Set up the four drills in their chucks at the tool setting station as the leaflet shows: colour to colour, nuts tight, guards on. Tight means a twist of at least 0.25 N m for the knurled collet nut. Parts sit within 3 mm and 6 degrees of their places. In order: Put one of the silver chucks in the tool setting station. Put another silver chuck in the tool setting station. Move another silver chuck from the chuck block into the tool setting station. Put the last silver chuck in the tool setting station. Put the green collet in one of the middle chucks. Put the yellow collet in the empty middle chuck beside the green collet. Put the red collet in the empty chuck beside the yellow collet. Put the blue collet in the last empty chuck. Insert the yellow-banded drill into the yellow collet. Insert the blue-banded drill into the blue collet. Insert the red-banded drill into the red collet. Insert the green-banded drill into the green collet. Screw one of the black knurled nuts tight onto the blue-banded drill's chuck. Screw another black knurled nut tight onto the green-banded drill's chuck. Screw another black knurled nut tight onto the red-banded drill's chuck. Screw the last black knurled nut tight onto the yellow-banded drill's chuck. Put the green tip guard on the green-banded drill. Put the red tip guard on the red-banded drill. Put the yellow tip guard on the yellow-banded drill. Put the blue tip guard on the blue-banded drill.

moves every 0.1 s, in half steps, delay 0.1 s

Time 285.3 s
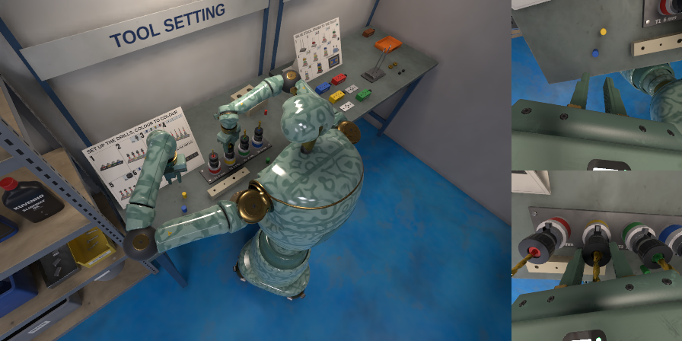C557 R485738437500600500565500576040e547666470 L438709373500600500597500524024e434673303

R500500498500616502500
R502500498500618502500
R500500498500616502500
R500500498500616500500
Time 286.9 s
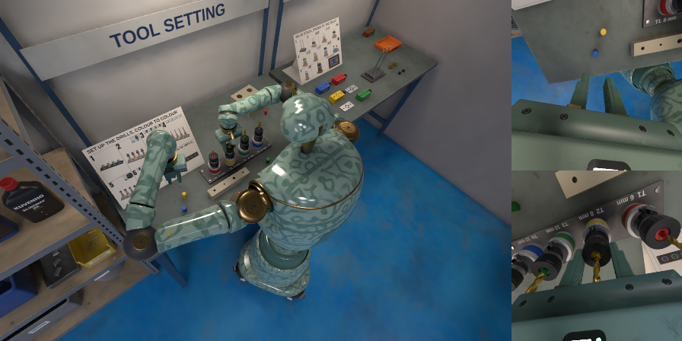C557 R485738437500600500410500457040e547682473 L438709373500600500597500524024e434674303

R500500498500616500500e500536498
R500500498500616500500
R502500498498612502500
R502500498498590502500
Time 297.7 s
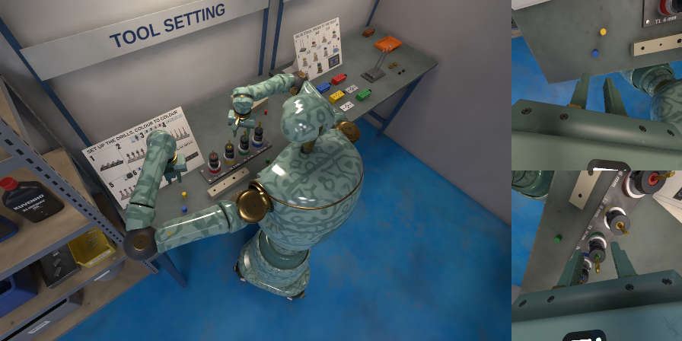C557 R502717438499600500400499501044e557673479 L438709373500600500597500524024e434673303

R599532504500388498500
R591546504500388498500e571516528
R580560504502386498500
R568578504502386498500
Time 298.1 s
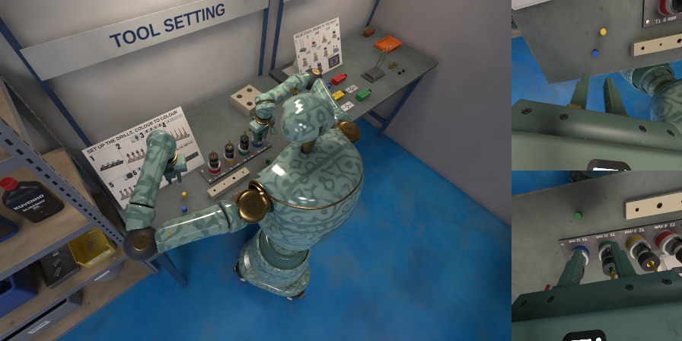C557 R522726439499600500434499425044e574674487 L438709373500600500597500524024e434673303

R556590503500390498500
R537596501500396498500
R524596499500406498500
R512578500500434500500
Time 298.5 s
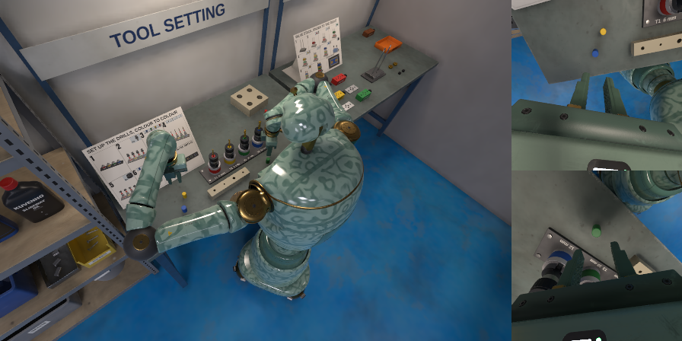C557 R532746440500600500510500401044e583680490 L438709373500600500597500524024e434673303

R506554501500462500500
R502526500500482500500
R500506500
hold
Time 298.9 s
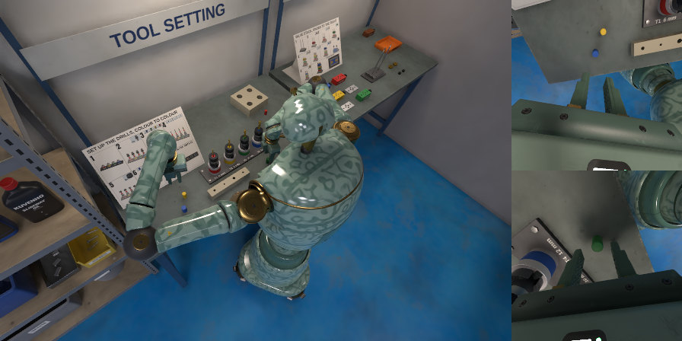C557 R534756440500600500536500407044e583685490 L438709373500600500597500524024e434673303

hold
R502514498
R502530498
R500534498
R500532500
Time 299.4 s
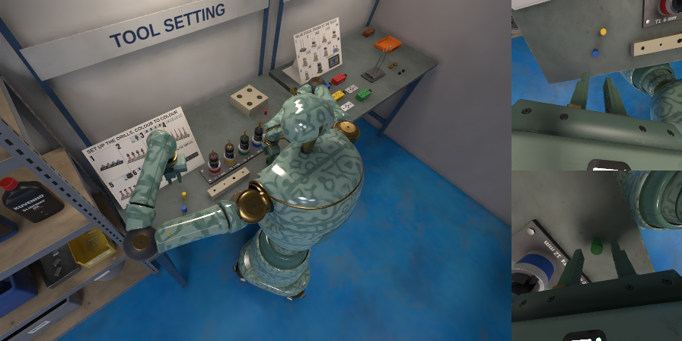C557 R534760440500600500536500407044e582687490 L438709373500600500597500524024e434673303

R502520500
R502506500500500502460
R500500500502500502460
R500498500502500500470
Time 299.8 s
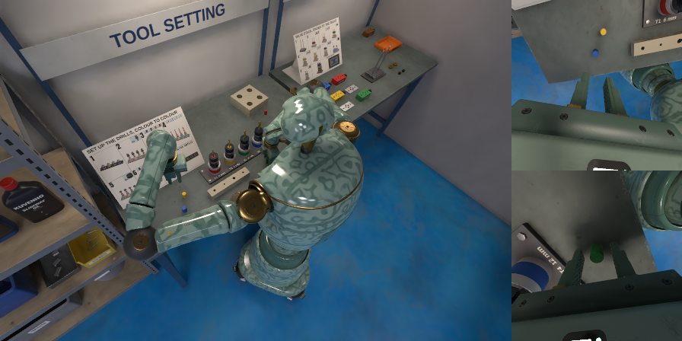C557 R534764440500600500535500407030e582690490 L438709373500600500597500524024e434673303

hold
hold
hold
R500480500500494500500
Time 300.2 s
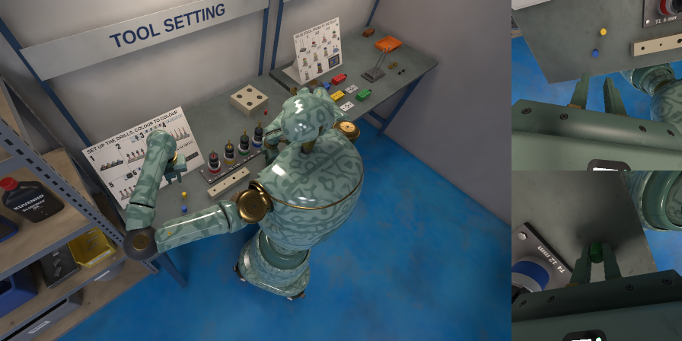C557 R534764440500600501535501407019e582690489 L438709373500600500597500524024e434673303

R500458500500486500500
R498428500500470500500
R496404501500454500500
R488388502500438498500
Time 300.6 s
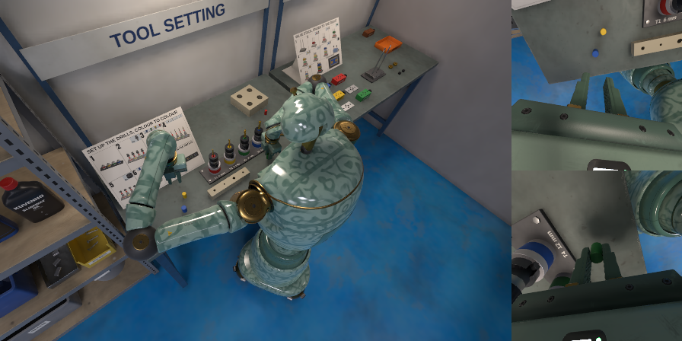C557 R533752440499600501551501414019e582683490 L438709373500600500597500524024e434673303

R481380506500426498500
R468378511500418498500
R457384517500416498500
R435400524500418498500
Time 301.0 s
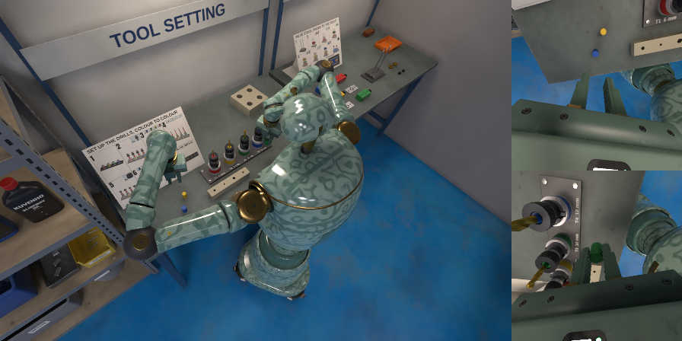C557 R528726442499600501589501455019e583664488 L438709373500600500597500524024e434673303

R419418531500420498500
R407446536500430500500
R409474535500442502500
R436504526500460502500
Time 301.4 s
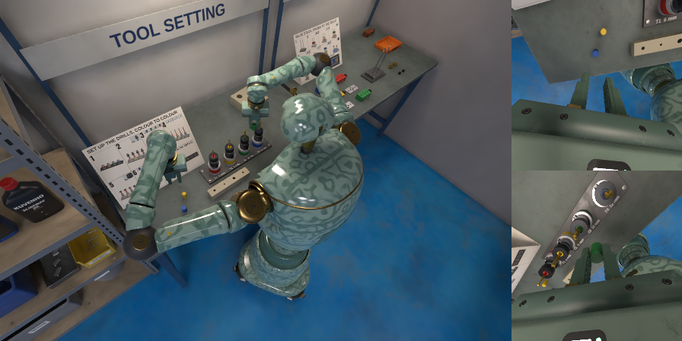C557 R510711449500600500600500510019e576652481 L438709373500600500597500524024e434673303

R466522513502476502500
R487518507
hold
R500502500500500500500
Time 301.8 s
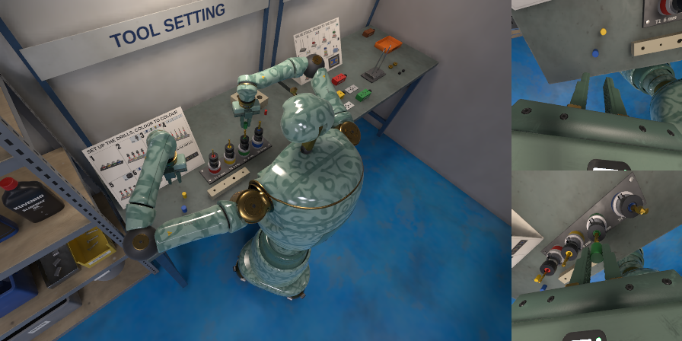C557 R503714452500600500597500525019e569653479 L438709373500600500597500524024e434673303

hold
hold
hold
R502504498
R502508498498500500500
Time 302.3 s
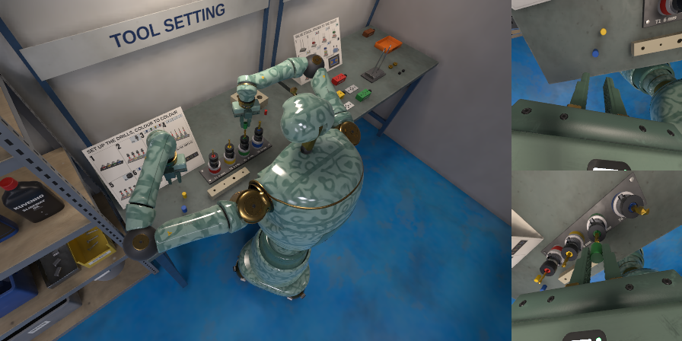C557 R503714452500600500597500526019e569653479 L438709373500600500597500524024e434673303

R502508498
R502508500
R502506500
R500504500
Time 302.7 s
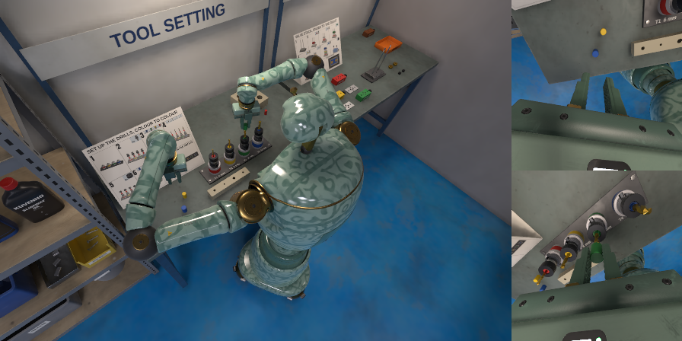C557 R503716451500600499597500526019e569655480 L438709373500600500597500524024e434673303

R500502500
R500502500
R502504500
R502504500
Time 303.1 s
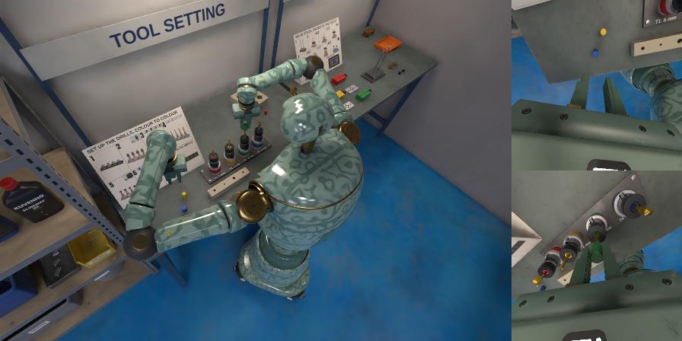C557 R503717451500600499597500526019e569655480 L438709373500600500597500524024e434673303

R502506500
R500510498
R500510498
R500510500
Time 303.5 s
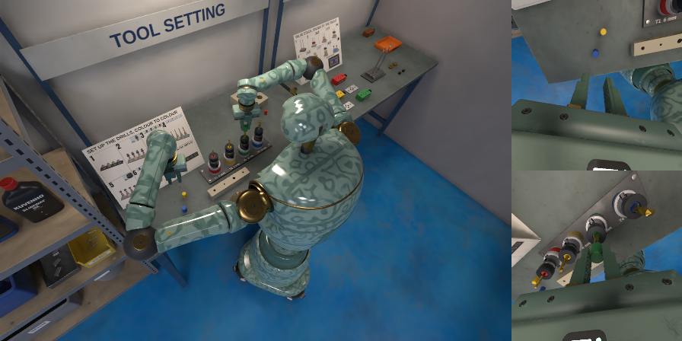C557 R503719451500600499597500526019e568656480 L438709373500600500597500524024e434673303

R502510500
R502510500
R500510500
R500510500
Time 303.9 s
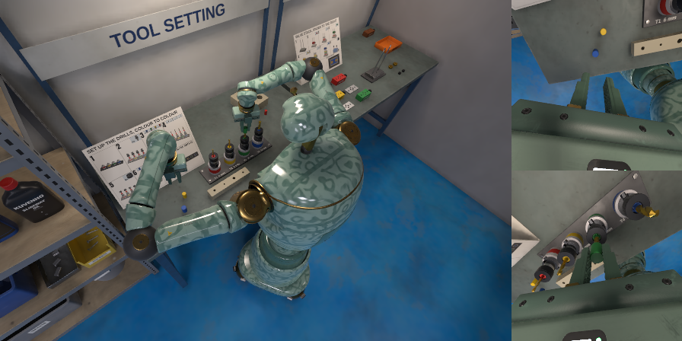C557 R503721451500600499597500526019e568657481 L438709373500600500597500524024e434673303

R502508500
R502506500
R500504500
R500504498
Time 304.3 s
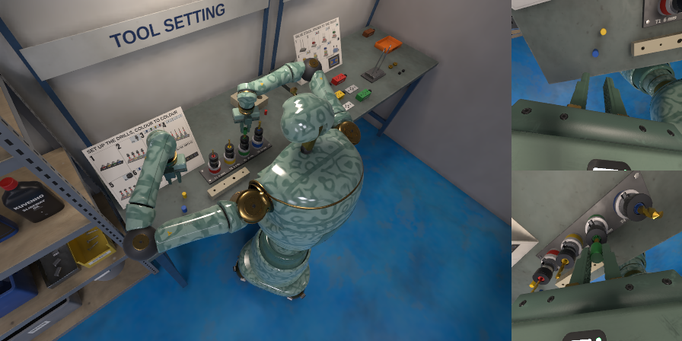C557 R503723451500600499597500526019e568658481 L438709373500600500597500524024e434673303

hold
R502502500
R502504500
hold
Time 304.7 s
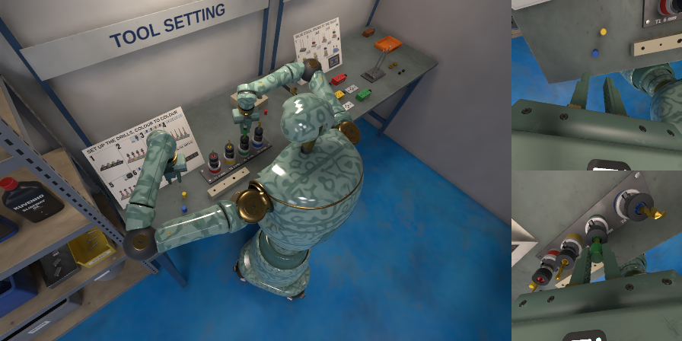C557 R503724451500600499597500526019e568659481 L438709373500600500597500524024e434673303

R500504500
hold
R500500500
R502500500
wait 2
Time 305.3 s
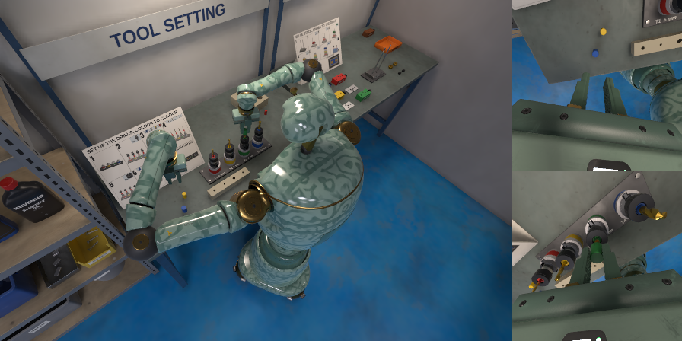C557 R503725451500600499597500526019e568659481 L438709373500600500597500524024e434673303

hold
hold
R500500500500500500515
hold
hold
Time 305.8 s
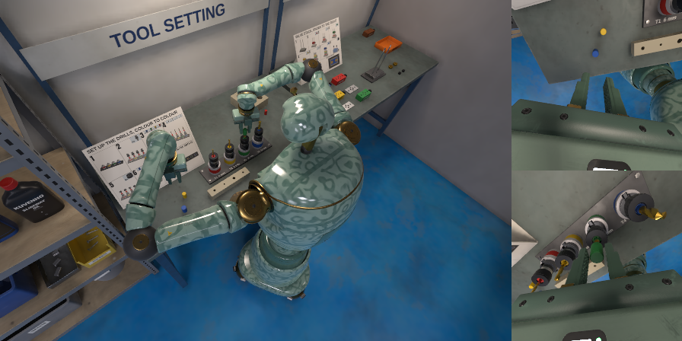C557 R503725451500600499597500526034e568659481 L438709373500600500597500524024e434673303

hold
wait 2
R502474500
R503450504500504500506
R514450530500518500500
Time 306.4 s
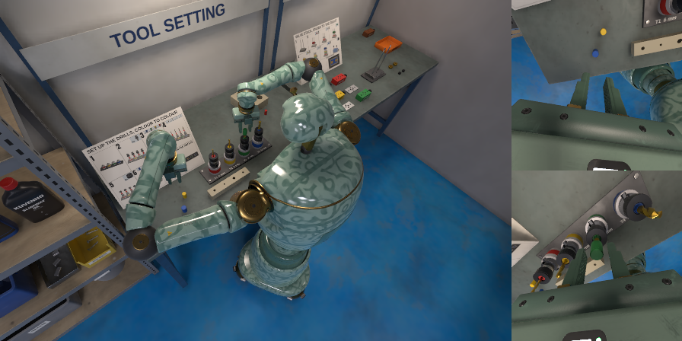C557 R503721452500600500597500525034e568658481 L438709373500600500597500524024e434673303

R527460562500536500500
R537478590500552500500
R544492605500562500500
R547502611500568500500
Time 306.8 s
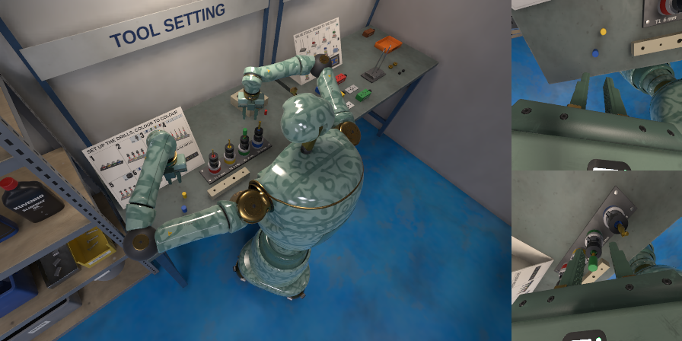C557 R509714467500600499600500494040e577654483 L438709373500600500597500524024e434673303

R547508611502572500500
R547516609502576500500
R545522609502578500500
R545530609502578500500
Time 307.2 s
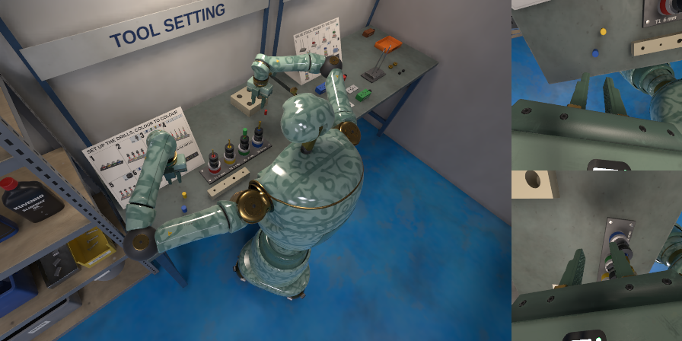C557 R519717491499600499581500442040e590658487 L438709373500600500597500524024e434673303

R544538605502578500500
R541552598502578500500
R538566592502576500500
R533582579500572500500
